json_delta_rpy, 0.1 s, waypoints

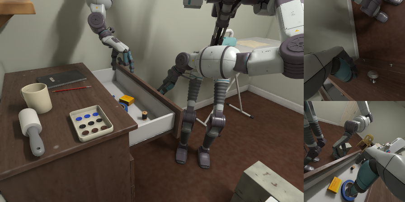R 324 -503 217, 8 10 -99, 33 94 12, 68, tips 22 -2 153, 22 118 155, 8 54 93. L 317 -313 68, 55 -58 -60, 81 20 55, 0, tips 21 -50 153, 30 -65 155, 6 -63 153. Camera 1162 -179 557, -84 -16 -52, -21 98 4

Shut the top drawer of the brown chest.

{"right": {"position": {"x": 0.2, "y": -0.2, "z": -0.4}, "thumb": {"thumb_x": 0.1, "thumb_y": 0.1, "thumb_z": 0.0}, "index": {"index_x": 0.1, "index_y": 0.2, "index_z": 0.0}, "middle": {"middle_x": 0.0, "middle_y": 0.0, "middle_z": 0.1}}, "left": {"position": {"x": 23.2, "y": -23.6, "z": 0.5}, "rotation": {"roll": -0.2, "pitch": -0.2, "yaw": 0.1}, "thumb": {"thumb_x": 3.1, "thumb_y": -25.0, "thumb_z": -10.6}, "index": {"index_x": -1.4, "index_y": 17.9, "index_z": -8.0}, "middle": {"middle_x": 0.1, "middle_y": 7.5, "middle_z": -3.0}}}
